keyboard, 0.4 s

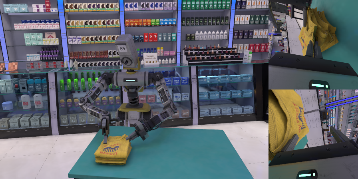R -197 555 1136, 6 16 -98, 2 -99 -16, 110. L -55 602 1153, -85 47 -25, 45 88 14, 5. Base. Camera 679, -1 24 97, 100 3 0

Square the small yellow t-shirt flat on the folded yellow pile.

R> a1 L> f1 z2
